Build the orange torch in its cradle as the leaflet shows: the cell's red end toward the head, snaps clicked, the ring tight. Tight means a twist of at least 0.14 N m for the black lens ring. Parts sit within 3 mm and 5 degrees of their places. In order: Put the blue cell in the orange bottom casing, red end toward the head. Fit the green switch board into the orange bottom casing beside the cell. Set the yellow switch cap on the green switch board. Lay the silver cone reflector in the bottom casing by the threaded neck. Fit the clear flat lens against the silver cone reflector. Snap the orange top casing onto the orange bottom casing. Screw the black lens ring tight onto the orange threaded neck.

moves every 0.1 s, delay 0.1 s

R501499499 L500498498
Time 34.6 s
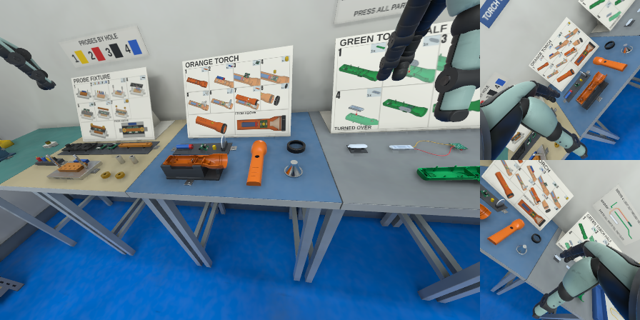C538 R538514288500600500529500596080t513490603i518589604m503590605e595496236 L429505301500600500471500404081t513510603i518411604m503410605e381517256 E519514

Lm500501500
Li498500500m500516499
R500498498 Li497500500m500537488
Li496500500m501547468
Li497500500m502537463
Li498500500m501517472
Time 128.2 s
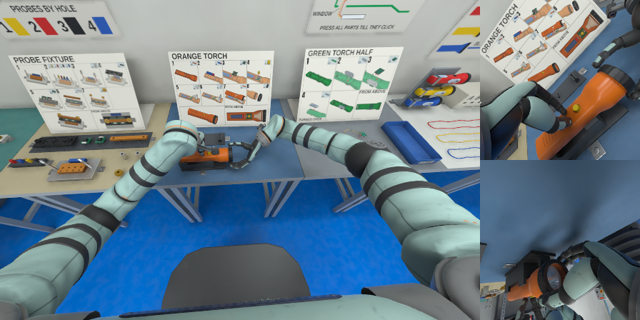C556 R496624341400500493504581441063t512501604i518577605m503577605e583579305 L470617339500600500506500400000t513470605i513452605m506463562e417603275 E496548

R500499501558500504500 Lt501508502i498491502
R500501502557501503500 Li498490502
R500502502557501504500 L499513500
R500502501557499505500m501506499e511531472 Lt502509501i498490502
R498500500557499505500t501503500i500497500m500497500 Lt502510501
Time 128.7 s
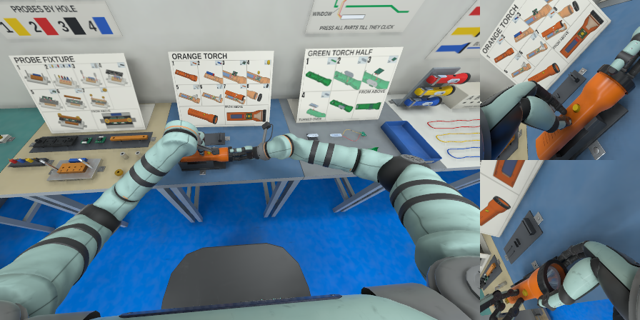C556 R496624342400502494499589545063t512501604i518578605m503575605e599582296 L470616339500600500506500400000t512470605i513451605m506463562e417604276 E496548

R499499500558500505500t501506500i500495500m500495500 Li498489502
R500500500554500505500i500495500
R500501499533501503500t500506500i500495500m500495500 Lt502509502i498487502
Rt499502500i500499500m500499500
R499501501502501501500t499506500i499497500m500499500 Li498487502
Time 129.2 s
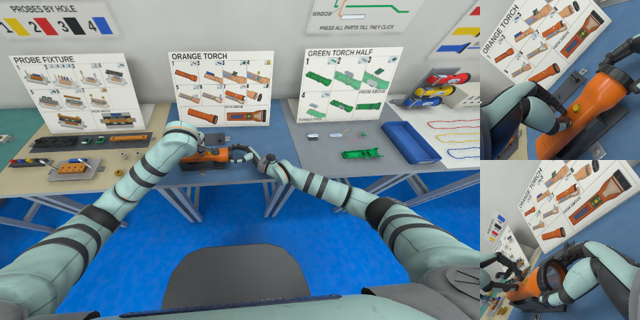C556 R496624341400501493493517598055t513505604i518573605m503572605e596603278 L470617339500600501506501400001t513471604i513452605m506463562e417604275 E496548

Rt500512500i499492500m500497500 Li498487502
R500501501500500500500t500518499i499489500m500495499 Li498486502
Rm500495499
R499500501496500500500t500518498i500489499m500493499 Lt502510503i498486503
R499500502476500498500 Lt502511503
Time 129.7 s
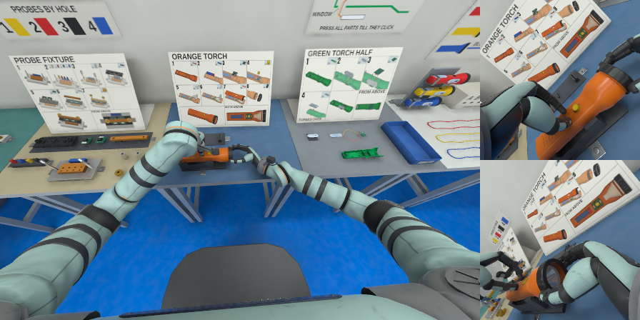C556 R496624341400500493493515599052t514507605i518571606m503571605e596604278 L470617339500600501506501400001t513470604i513450604m506463562e417604275 E496548

R499500502455500497500e512471524
R499501501446500496500
R499501501444500496500e503452540 Lt502512502i497487502
R499501502443500495500
R499500501443499495500 Lt502513502i497486502
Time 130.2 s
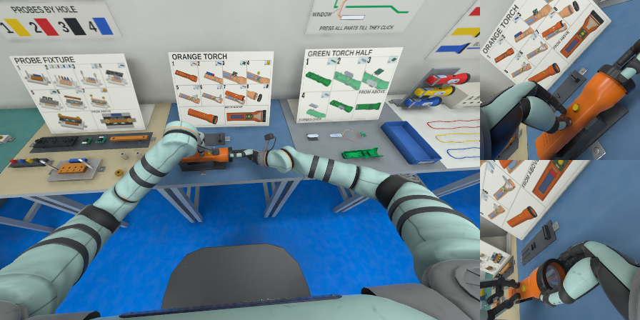C556 R496624342400499494496580559052t513506604i519570605m503570605e599588291 L470617339500600501506501400001t513470604i513450605m506463562e417604275 E496548

R499500501443499496500t501520498m500496499
R499500501443500496500
R499500501443500497500
R498500501444500497500t502514500i499493500m501497500 Lt502513503
R498499501444499496500t501505500i500498500m500499500
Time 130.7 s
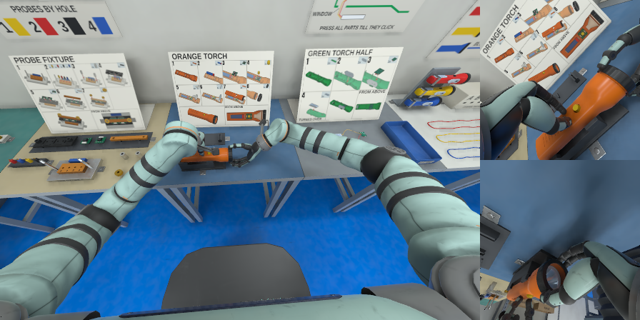C556 R496624341400500494503590457051t512506604i518570605m503570605e587580303 L470617339500600501506501400001t513471604i513451605m506463562e417604275 E496548

R499499501447499496500t500499500i500501500m500500501 Li497485503
R498499502465500498500t500498500i500501500m500501500 Lt502514502
R498499502490501500500t501498500i500501500m500501500
R499500500520500501500t501497500i500501500m500501500
R500500500544500503500t501495500i500505500m500505500 L500513498i497483501
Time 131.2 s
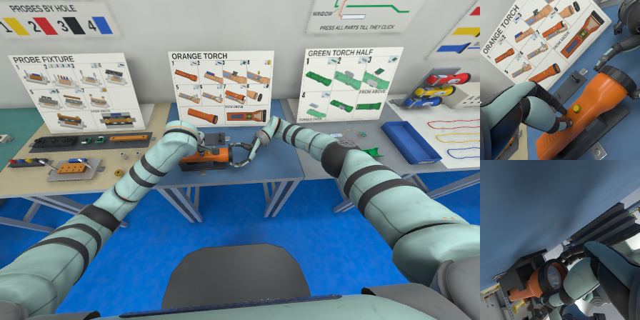C556 R496624341400500494506539408056t512504604i519573605m503573605e567581307 L470616339500600501506501400002t513472605i513451606m506463562e417603275 E496548

R500499501555500504500t500497500 Lt500503501i497484501
R500499501557500503500t500499500i499504500 L499512500t499492499
R500499501557500503500e539505481 Lt499489498i498486501
R500499502557500504500 L499513500t499491498i498487501
R500500502557500504500m501501500
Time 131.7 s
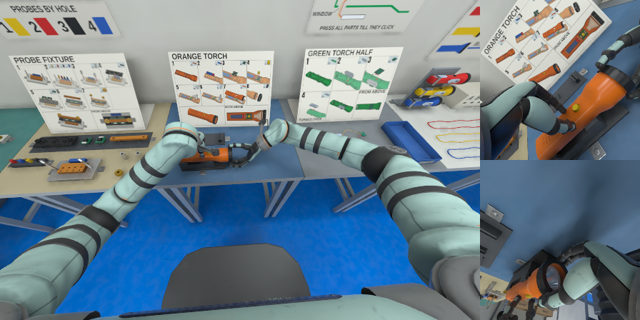C556 R496624341400501493502598481064t512500604i518578605m503577606e591580301 L470617339500600502506502400008t514477606i513449606m506463562e416604275 E496548

R500502502557501504500m502503499 Lt499496499i498488501
R499502501557500505500m501504499e512529474
R498500500557499505500t500503500i500497500m500497499 L499513501t499497499i498490501
R499499500557500505500t500506500i500495500 Lt499496499i498490502
R500500500553500505500i500495500m500495500
